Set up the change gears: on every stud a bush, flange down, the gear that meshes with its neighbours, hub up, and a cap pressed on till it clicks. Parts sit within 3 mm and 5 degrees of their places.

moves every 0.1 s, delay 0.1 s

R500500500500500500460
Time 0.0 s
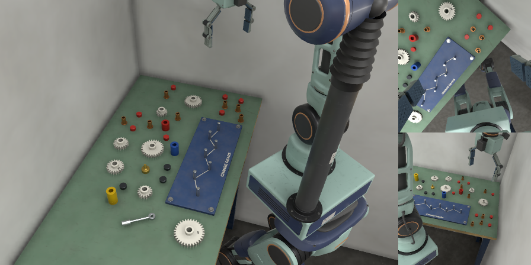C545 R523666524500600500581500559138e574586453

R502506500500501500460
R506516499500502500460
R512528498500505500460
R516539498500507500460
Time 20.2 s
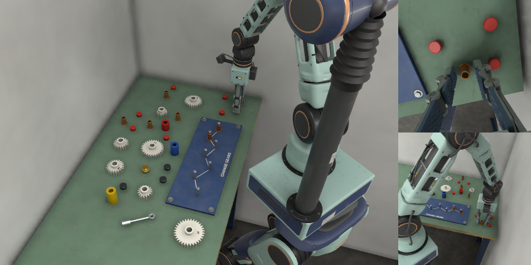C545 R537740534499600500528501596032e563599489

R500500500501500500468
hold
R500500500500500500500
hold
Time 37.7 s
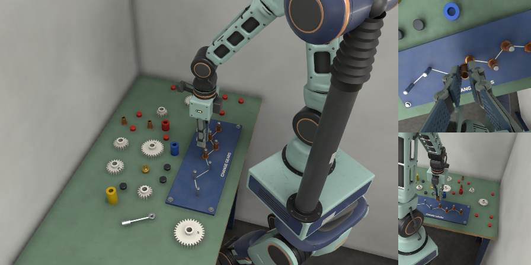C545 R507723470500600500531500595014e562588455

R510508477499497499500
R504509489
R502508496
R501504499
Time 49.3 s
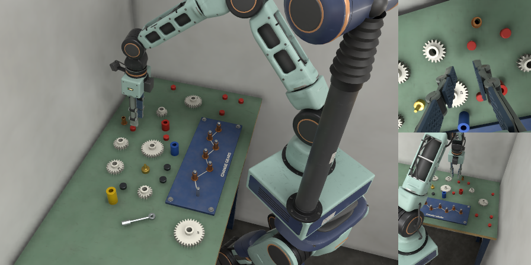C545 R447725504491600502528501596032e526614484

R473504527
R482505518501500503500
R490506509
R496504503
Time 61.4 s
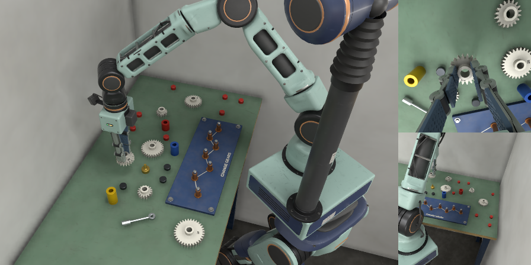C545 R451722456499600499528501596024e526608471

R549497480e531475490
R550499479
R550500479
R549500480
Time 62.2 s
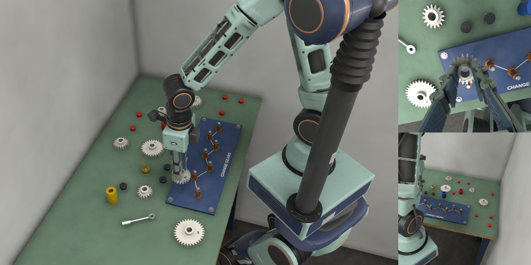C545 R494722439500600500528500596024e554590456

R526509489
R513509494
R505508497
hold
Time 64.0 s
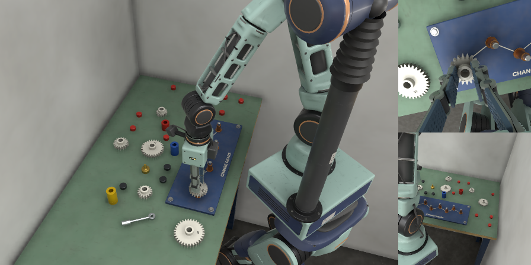C545 R501730435501600499528500596024e551591455

R500506500
R500505500
R500505500
R500506500
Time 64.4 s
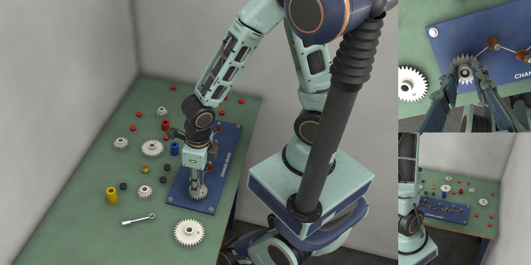C545 R501733435501600499528500596024e548592456

R500506500
R500505500
R500505500
R500504500
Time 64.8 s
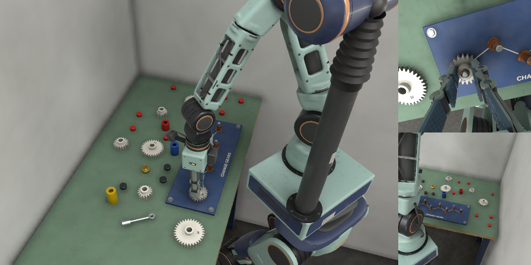C545 R502735435501600499528500596024e546593457

hold
R500500500
hold
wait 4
R500500500500500500510
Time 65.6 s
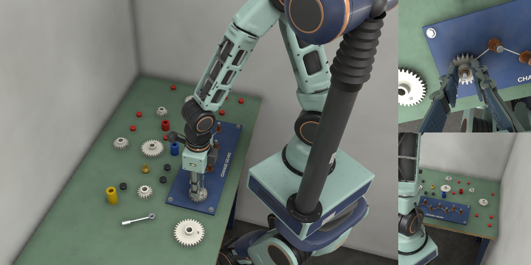C545 R501736435501600499528500596024e545593457

R500500500500500500507
hold
hold
R499495499
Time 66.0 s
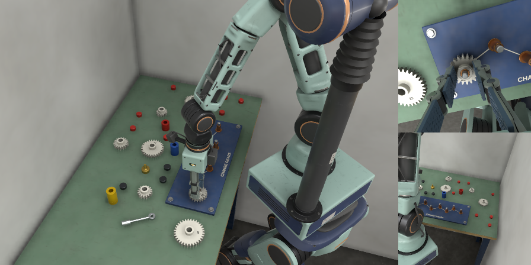C545 R501736435501600499528500596031e545593457

R499484496
R497476485500500500509
R494476468
R492483454500500500500
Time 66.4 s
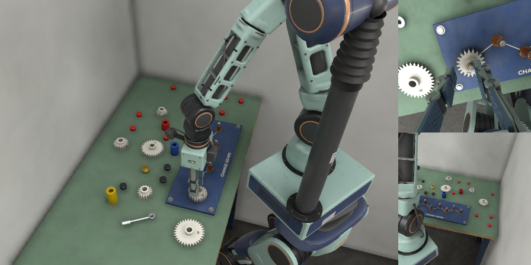C545 R500729431500600499528500596036e550591455

R490492448
R491499451
R493504461
R495506474
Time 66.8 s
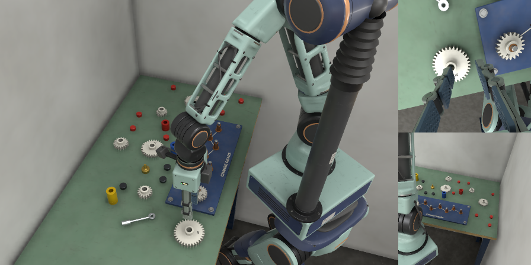C545 R496726408501600500528500596040e543593448

R497506486
R499505494
R500503498
hold
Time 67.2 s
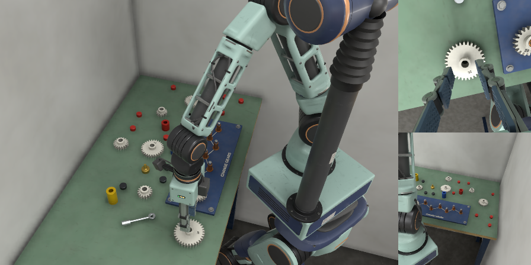C545 R496728404501600500528500596040e540595446

hold
R500506501
R500514501
R500520500
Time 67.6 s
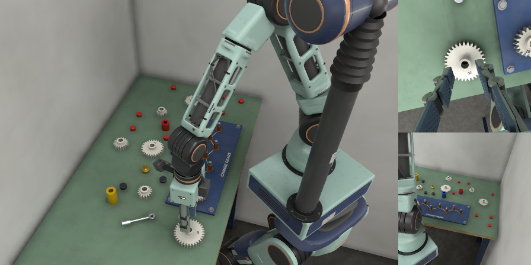C545 R496730404500600499528500596040e539595446

R500522500
R500518500
R500512500
R500506500501500501500
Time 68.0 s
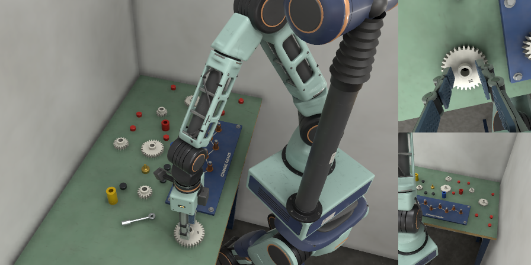C545 R496738404501600499528501596040e532599445

hold
hold
R500499500500500500460
hold
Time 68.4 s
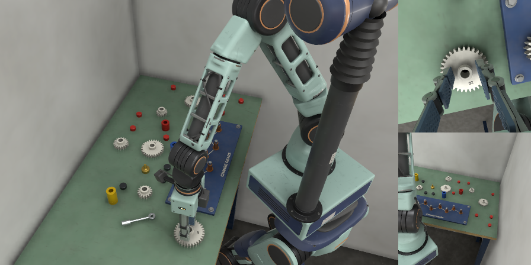C545 R496739404500600500528500596038e531599444

R500500500
hold
hold
hold
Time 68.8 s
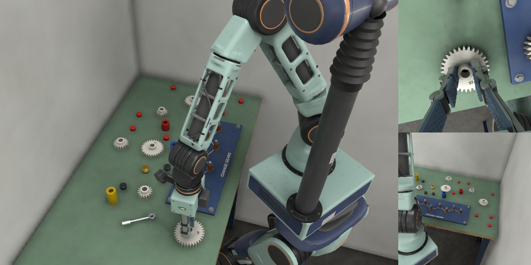C545 R496739404500600500528500596024e531599444

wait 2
R500489500
R500477503
R501466514500501500500
R502464527
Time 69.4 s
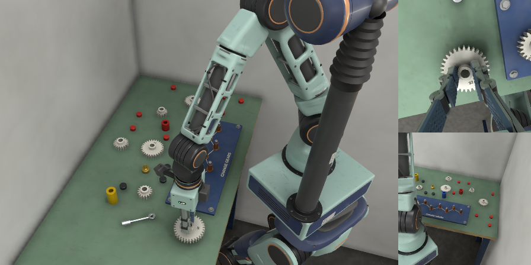C545 R496730407499600500529500596024e539595446

R503472540500502499500
R503483549500503499500
R503493552500503499500
R503497553500503500500
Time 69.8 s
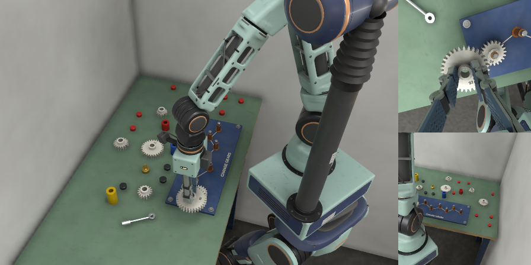C545 R497722426500600499532501595024e554589451

R504500553501502500500
R504502551501502500500
R503506540501503500500
R502508529
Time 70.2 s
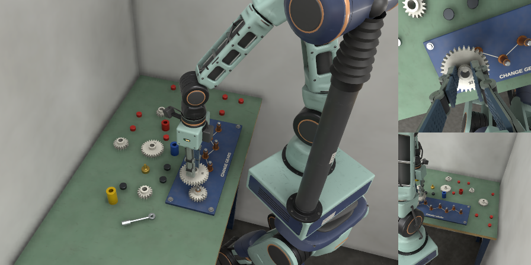C545 R498722446500600499535501594024e558589453

R501509516501501500500
R500508506e494503509
hold
R500501500
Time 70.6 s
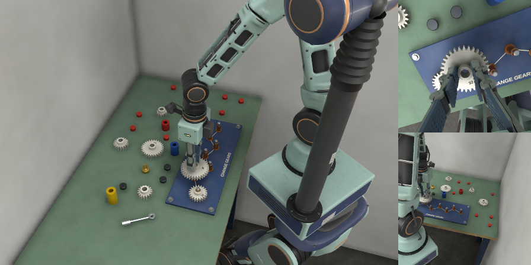C545 R499726452500600500537500593024e556590457

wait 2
R500500500
R500502500501501500500
R500504500
R500505500
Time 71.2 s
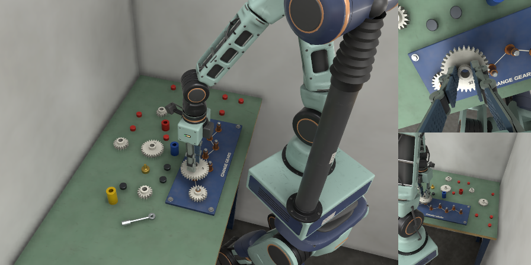C545 R499727452500600501538500593024e555590458

R500505500
R500505500
R500505500
R500505500
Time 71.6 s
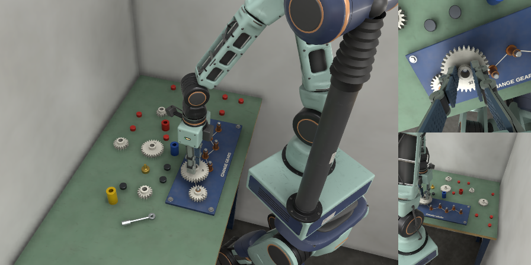C545 R499729452500600501538500593024e553591459

R500506500
R500506500
R500506500
R500505500
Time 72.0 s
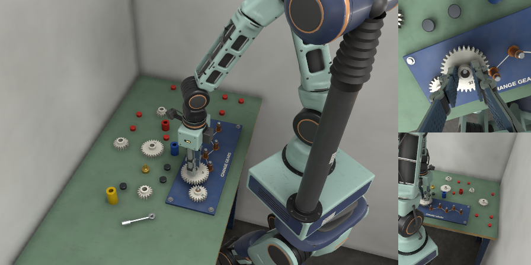C545 R499731452500600500538500593024e551591460

R500505500
R500505500
R500500500
hold
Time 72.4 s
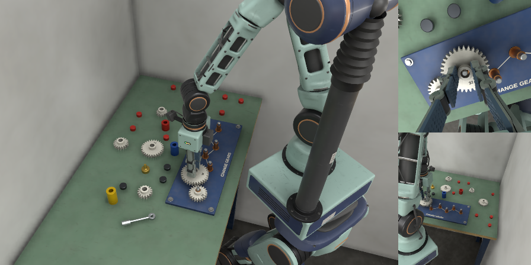C545 R499733452500600500538500593024e550592461

hold
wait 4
R500499500
hold
hold
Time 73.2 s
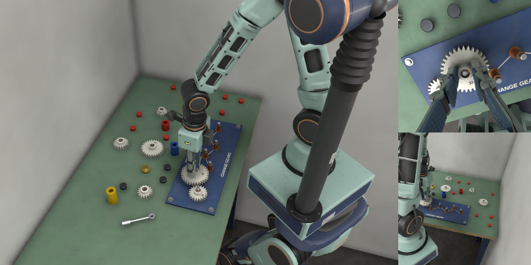C545 R499733452500600501538500593024e550592461

R499501500
R499501499499499500500
R500501499499498500500
R501501500500501500500
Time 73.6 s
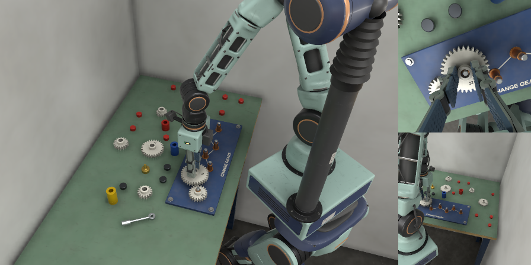C545 R499733452500600500536500593024e550592461

R501501500500504500500
R500501500500502500500
R500501500500499500500
R500502500
